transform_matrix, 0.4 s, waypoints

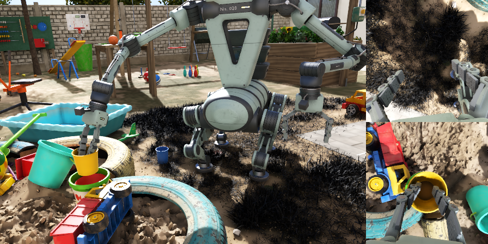R 716 -392 281, 42 -11 -90, -27 -96 0, 47. L 406 320 301, 0 0 -100, 0 -100 0, 116. Camera 1392 288 659, -87 -39 -29, -39 92 -4
right matrix: 0.866 -0.266 0.423 0.716 -0.241 -0.964 -0.114 -0.392 0.438 -0.004 -0.899 0.281; gripper: 0.047
left matrix: 1.000 0.001 0.000 0.406 0.001 -1.000 0.000 0.320 0.000 0.000 -1.000 0.301; gripper: 0.116

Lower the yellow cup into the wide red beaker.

right matrix: 0.866 -0.266 0.424 0.714 -0.241 -0.964 -0.114 -0.389 0.438 -0.004 -0.899 0.235
